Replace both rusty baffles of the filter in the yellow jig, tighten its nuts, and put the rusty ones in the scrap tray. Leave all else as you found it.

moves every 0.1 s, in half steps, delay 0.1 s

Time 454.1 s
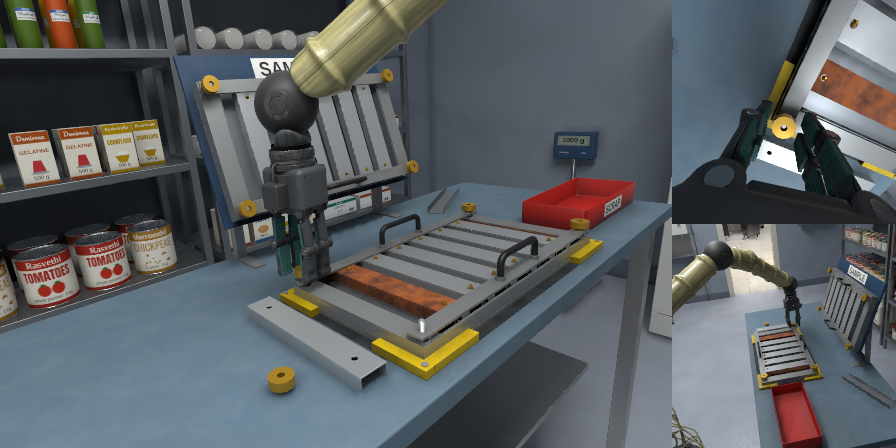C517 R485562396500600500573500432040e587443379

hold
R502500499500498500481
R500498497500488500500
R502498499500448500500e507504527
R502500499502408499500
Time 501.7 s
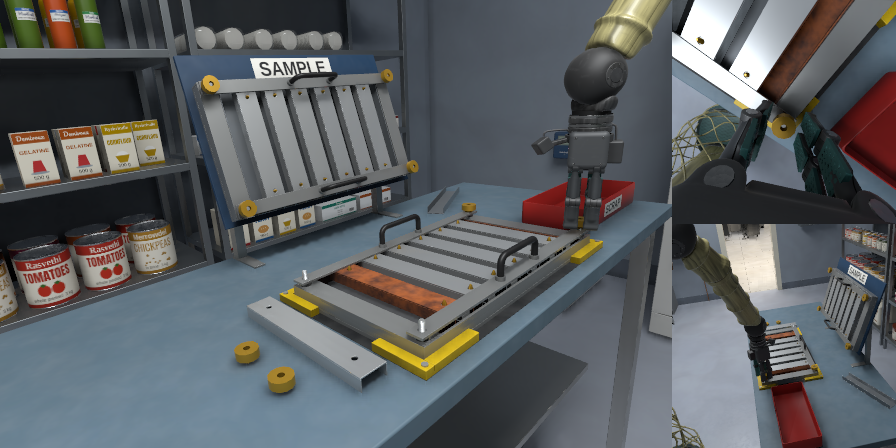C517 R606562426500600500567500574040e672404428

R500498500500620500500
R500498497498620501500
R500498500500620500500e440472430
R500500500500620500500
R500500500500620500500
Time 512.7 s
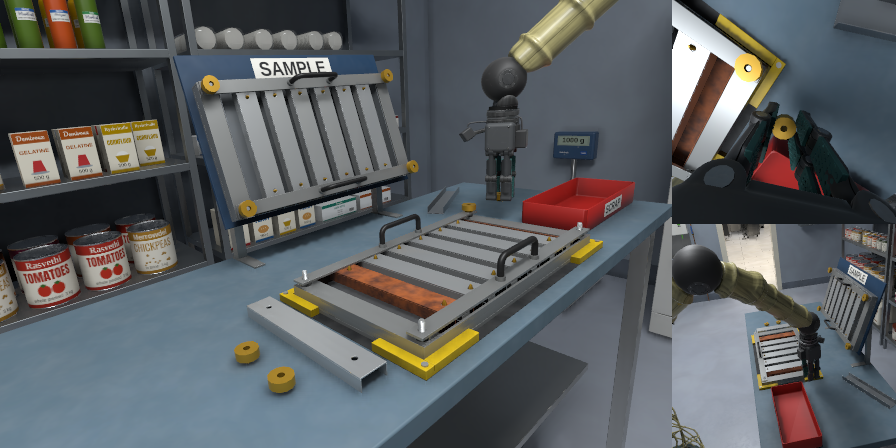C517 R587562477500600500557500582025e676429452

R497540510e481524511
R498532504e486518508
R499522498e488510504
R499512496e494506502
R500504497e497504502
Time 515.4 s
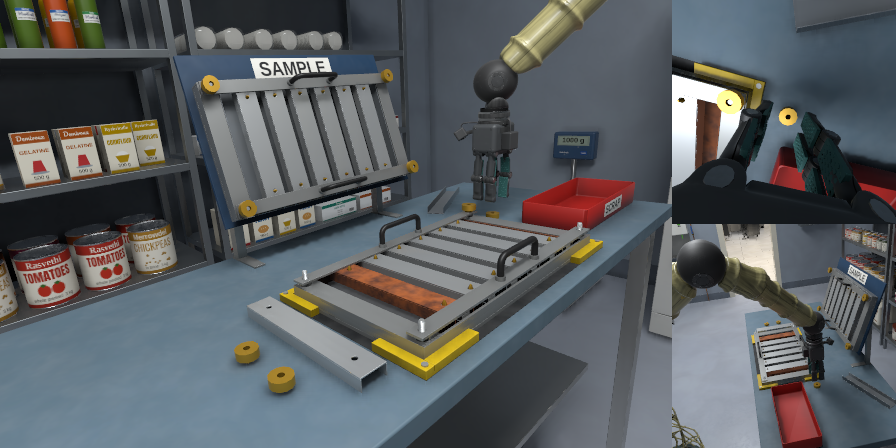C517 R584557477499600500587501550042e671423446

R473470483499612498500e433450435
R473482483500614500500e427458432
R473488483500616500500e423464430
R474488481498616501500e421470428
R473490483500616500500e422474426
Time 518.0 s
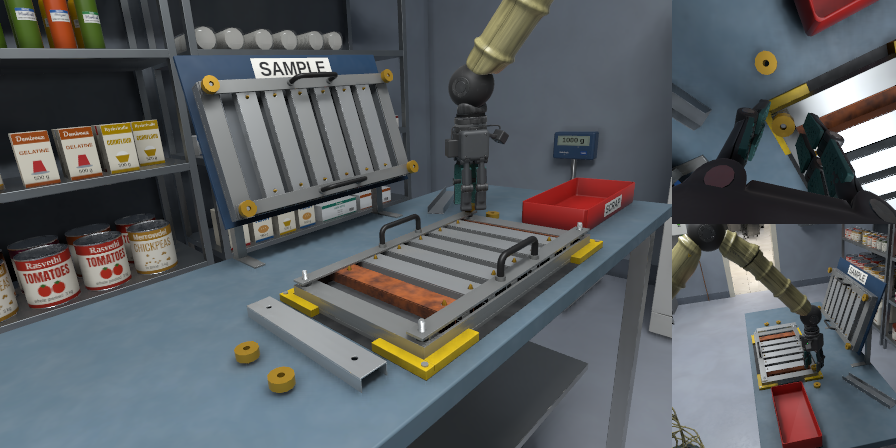C517 R570562468500600500497500400046e626415411

hold
hold
R500500497
R499500498500500500471
hold
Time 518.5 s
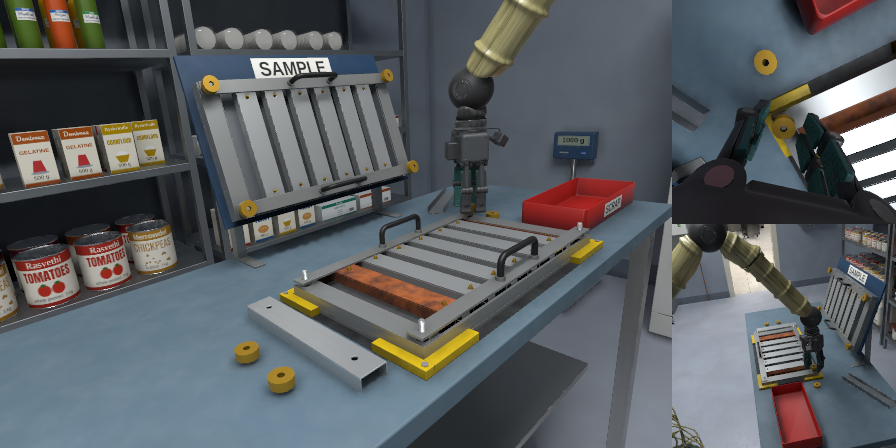C517 R569563468500600500497500400046e627415412

hold
hold
hold
hold
hold
R500500497500500500490
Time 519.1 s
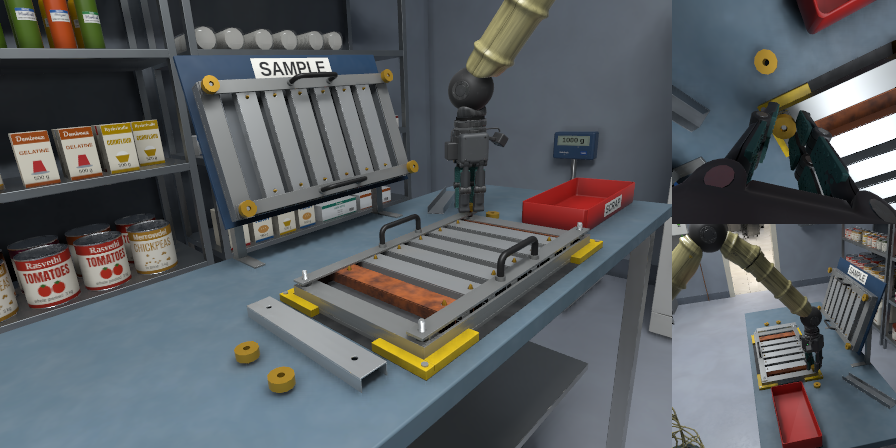C517 R569563468500600500497500400025e627415412

hold
hold
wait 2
R500500497500450500500
R500500497500400500500
R502500499500380500500e562508566
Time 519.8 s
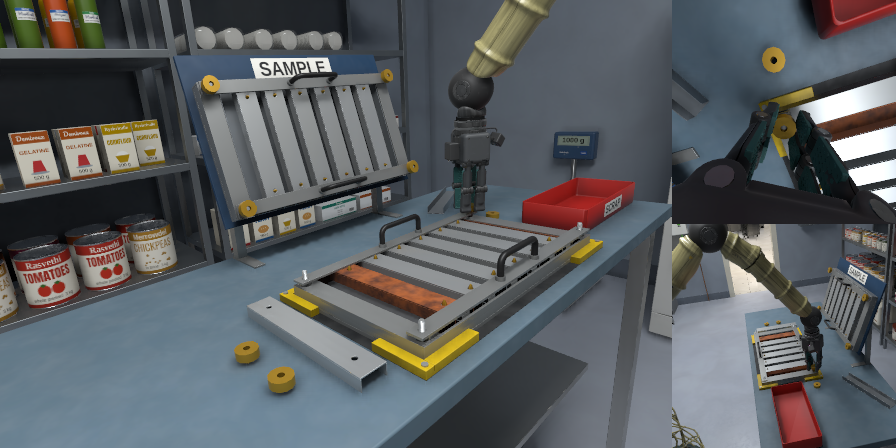C517 R569563468500600501531501405025e632415417

R502500499499378498500
R500500497499378498500e566518571
R500500497500378500500
R500500497497378500500
R500500497497378500500e566536571
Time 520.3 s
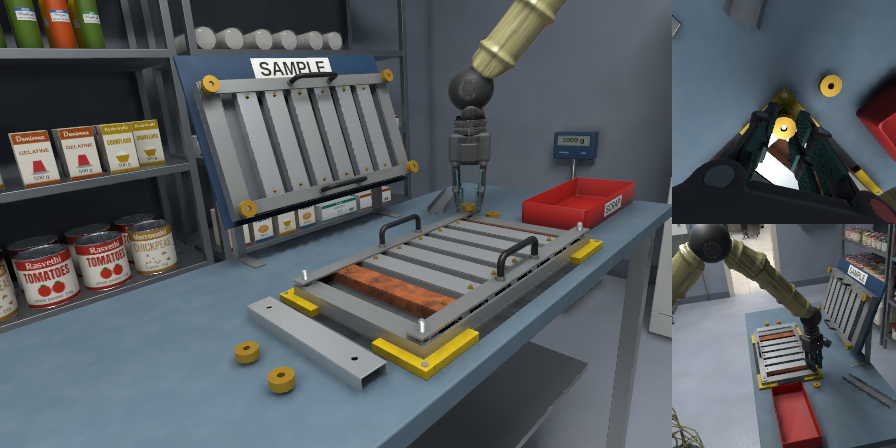C517 R569562469500600501599500487025e647420434

R500500497500378500500
R500500497500380500500e560544563
R500500497500380500500
R500500497499380498500e553550556
R500500497499382498500
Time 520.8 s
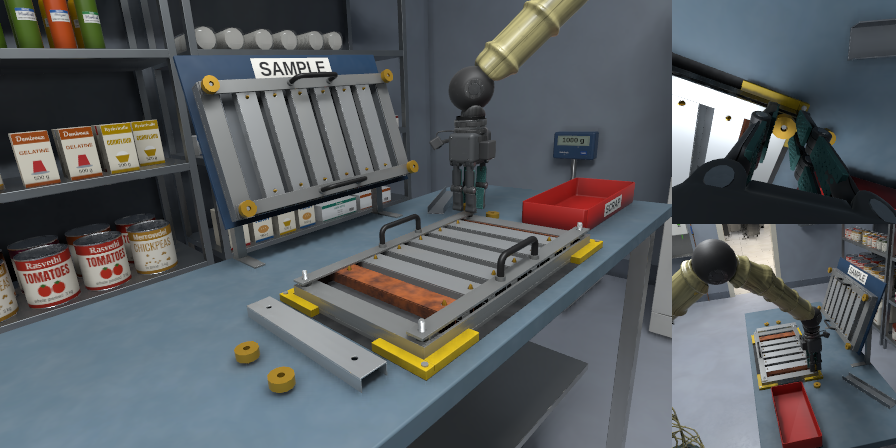C517 R569562469500600501555500584025e662430449

R500500497500382500500
R500500497500386500500e538546539
R500500497500390500500
R500500497500390500500e531544532
R500500497500390500500
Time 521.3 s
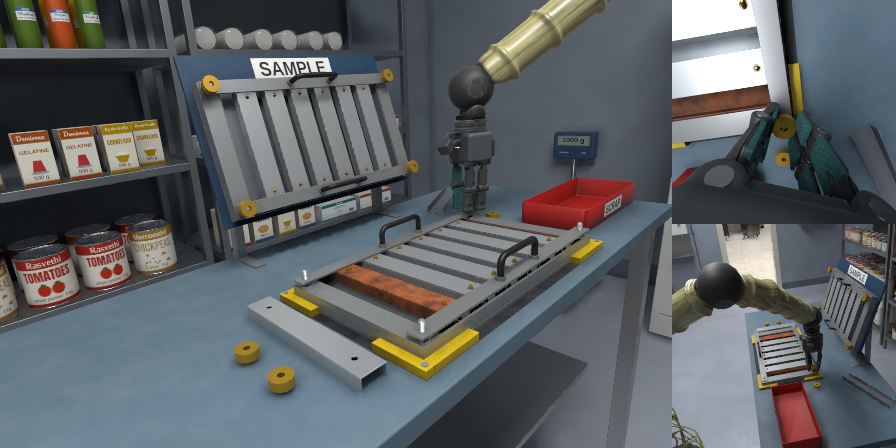C517 R569562469500600500454500589025e672442459

R500500497500390500500e523540525
R500500497500390500500
R500500497500390500500e527548527
R500500497500394500500
R500500497500402500500e517534517
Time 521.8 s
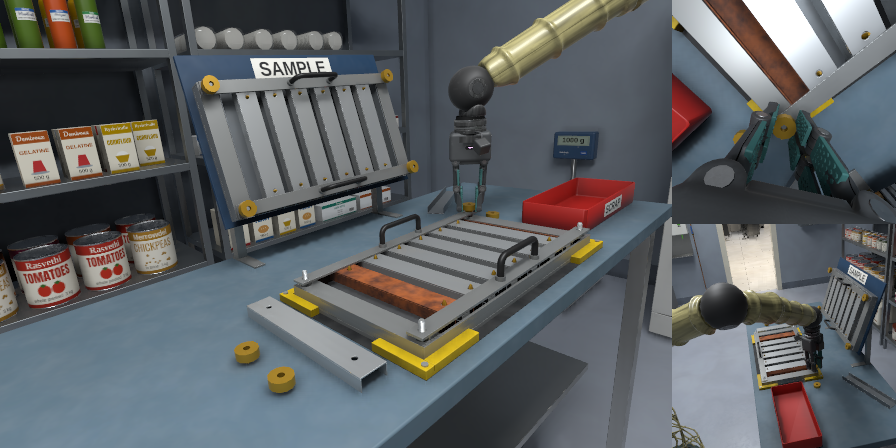C517 R569562469500600500400500508025e678452465

R500500497500440500500
R500500497500488500515
R500500497500542500500
R500500497500584500500
R498498497500604500500e474450474
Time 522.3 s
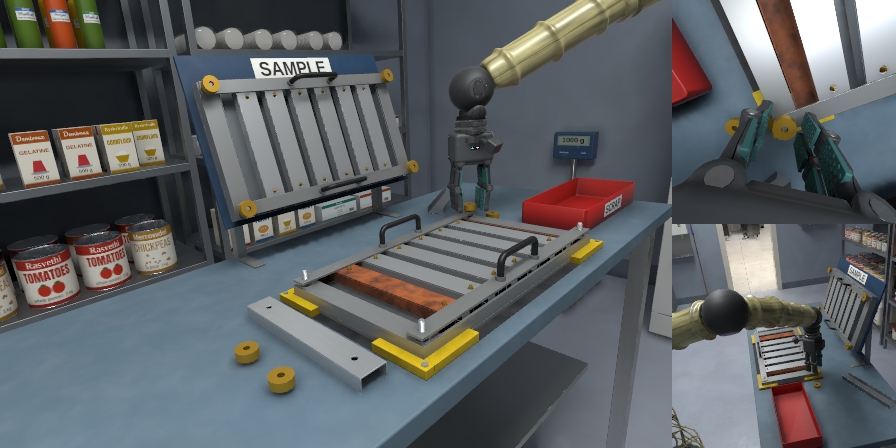C517 R570562469500600500401500514040e678452465

R499498498500608500500
R499496498500608500500
R502498499498610501500
R500498500498612501500
R500500500500614500500e468462469
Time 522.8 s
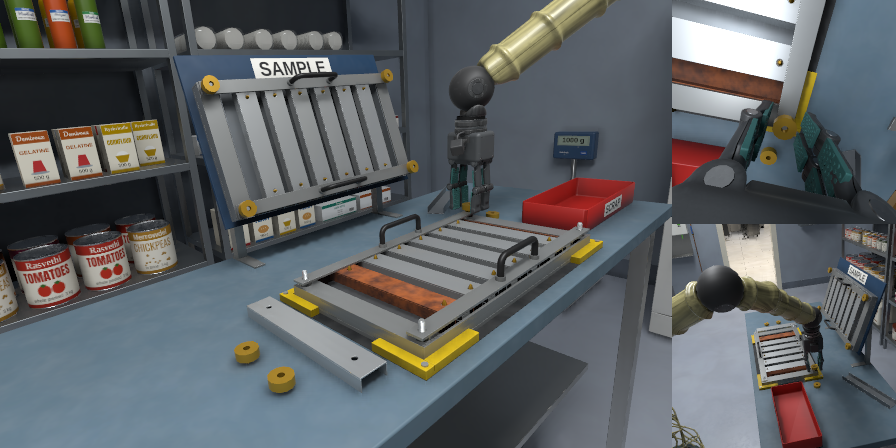C517 R570562468499600500460500591040e670439457

R499498498499614498500
R500498497499614498500
R500498500500614500500e460456458
R499498498500618500500
R500500497500620500500e452460451
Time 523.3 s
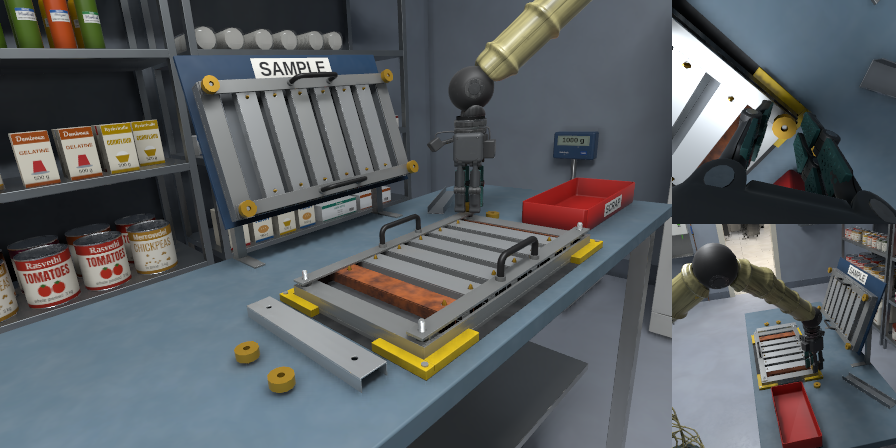C517 R570562468500600500561500579040e659428446

R499498498500620500500
R500498500500620500500
R500498500500620500500e444468442
R499498498500620500500
R500498500500620500500
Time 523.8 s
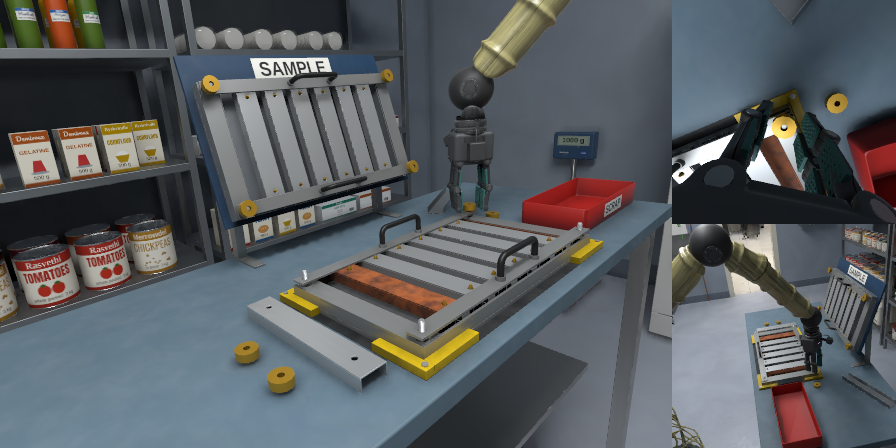C517 R569562468500600500598500479040e645418431

R500498500500620500500e440482437
R500500497500620500500
R502500499498620501500
R500500500500620500500e440496437
R500498500500606500500
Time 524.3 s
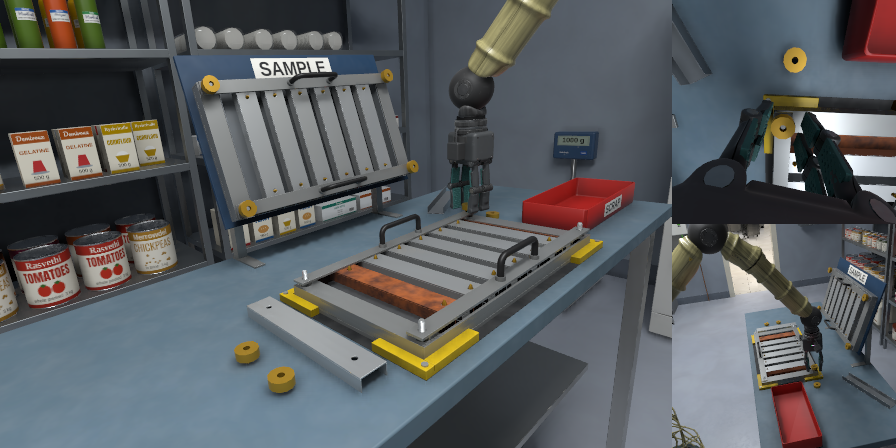C517 R570562468500600500523500403040e629415414

R499498498500560500500
R500498500500518500500
hold
hold
R500500497
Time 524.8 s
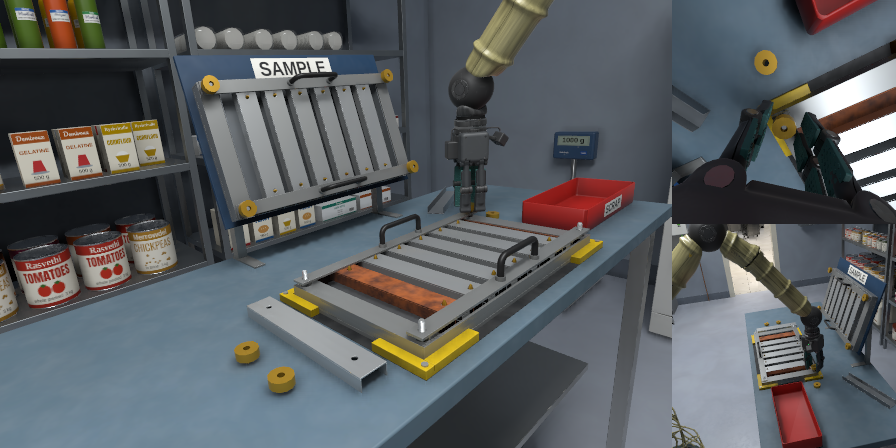C517 R569562469500600500497500400040e625415409

R500500497500500500481
R500500500500498500500
R500500500500496500500
R500500497500462500500
R500500497500418500500
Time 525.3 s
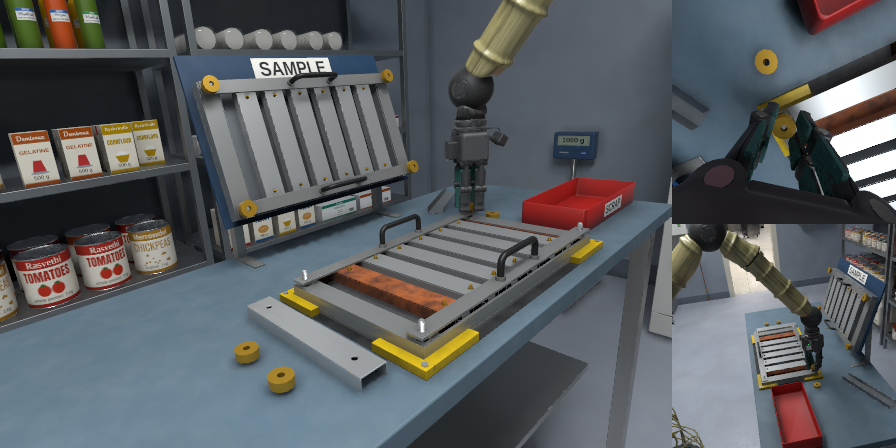C517 R569562468500600500508500400026e626415411

R500500497500390500494e558502560
R500500497500380500500
R500500497500378500500e566512571
R500500497500378500500
R500500497500378500500
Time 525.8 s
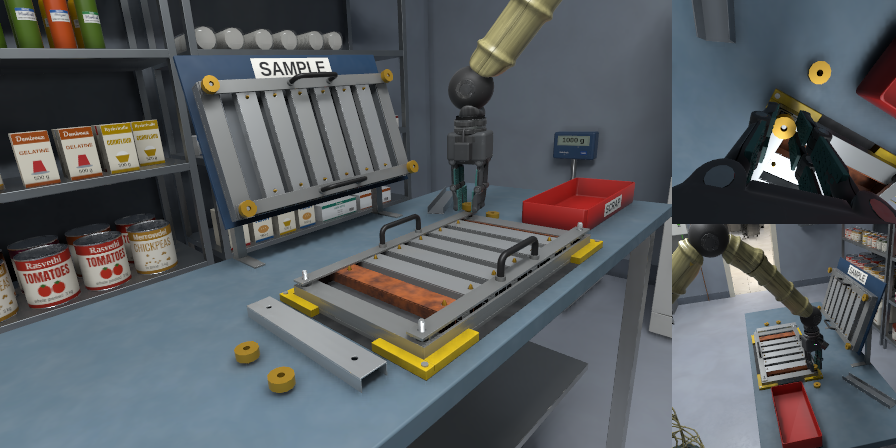C517 R569562468500600501591500459026e641417427

R500500497497378500500e569530571
R500500497497378500500
R500500497500378500500e565540569
R500500497500378500500
R500500497500380500500
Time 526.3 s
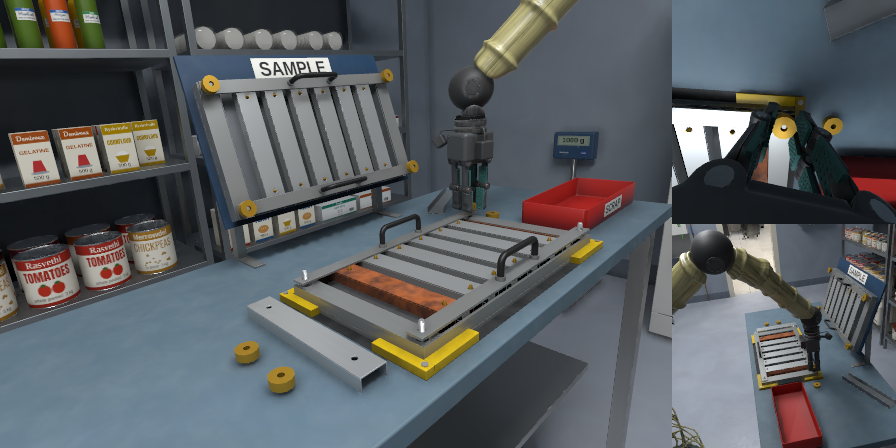C517 R569562469500600501576499565026e657425443

R500500497500382500500e551548554
R500500497499382498500
R500500497499384498500
R500500497500386500500e539548541
R500500497498386501500
